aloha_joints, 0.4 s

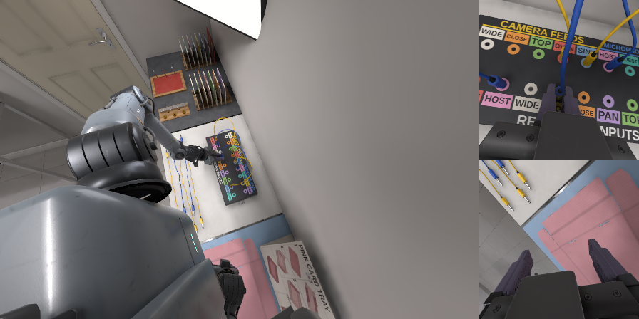R joints -48 14 -32 132 -20 -90 -1, 39 -54 227, -22 17 -96, 78 -57 -28, 94. L joints -7 66 -76 85 34 -6 69, 250 448 73, 65 -10 -75, -14 -99 1, 15. Torso joints 706. Head 64 68. Camera 185 51 994, 16 34 -93, 90 -44 0
[-0.121, 1.148, -1.327, 1.479, 0.602, -0.111, 1.210, 0.15, -0.839, 0.244, -0.563, 2.300, -0.354, -1.566, -0.018, 1.00, 0.706, 1.116, 1.187]

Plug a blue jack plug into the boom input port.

[-0.120, 1.150, -1.326, 1.481, 0.597, -0.111, 1.212, 0.31, -0.838, 0.244, -0.563, 2.300, -0.354, -1.566, -0.018, 1.00, 0.707, 1.116, 1.187]
